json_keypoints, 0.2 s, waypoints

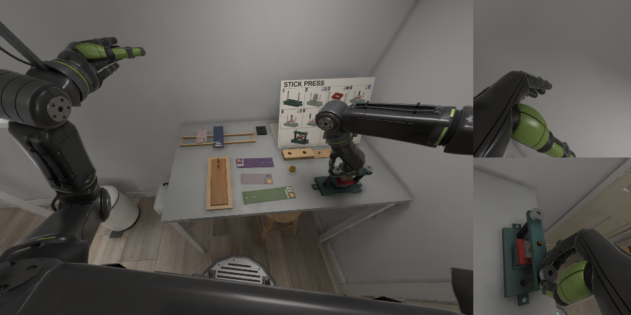R 448 -312 125, 1 0 -100, -40 -91 0, 19, tips 14 28 124, 23 62 125, 6 63 125, -10 43 56, -22 42 51. L 492 300 457, 85 -53 -5, -53 -85 4, 96, tips 15 12 123, 21 -106 124, 4 -106 125, -13 -107 122, -28 -104 102. Base. Camera 100 8 577, 63 6 -78, 10 -100 0
{"right": {"points": [447.5, -311.9, 245.1, 456.2, -294.6, 125.1, 440.4, -330.3, 125.1], "thumb": [14.4, 28.4, 124.0], "index": [23.3, 61.9, 125.1], "middle": [6.2, 63.0, 125.1], "ring": [-10.1, 42.8, 55.6], "little": [-21.8, 41.8, 50.5]}, "left": {"points": [390.9, 364.2, 462.3, 461.6, 251.3, 458.9, 523.1, 349.6, 454.2], "thumb": [15.0, 12.0, 123.1], "index": [21.1, -105.6, 124.2], "middle": [4.0, -106.2, 125.3], "ring": [-12.6, -106.9, 121.5], "little": [-28.2, -104.4, 102.2]}, "base": [0.0, 0.0, 0.000]}

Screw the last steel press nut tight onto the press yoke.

{"right": {"points": [447.3, -312.7, 244.9, 452.4, -301.6, 124.9, 442.4, -323.6, 124.9], "thumb": [16.2, 41.0, 121.0], "index": [23.2, 57.6, 124.1], "middle": [6.2, 55.7, 122.0], "ring": [-10.1, 42.7, 55.7], "little": [-21.4, 41.8, 50.6]}, "left": {"points": [390.2, 363.5, 462.8, 460.9, 250.6, 459.5, 522.5, 348.8, 454.9]}, "base": [-0.1, 0.1, 0.000]}
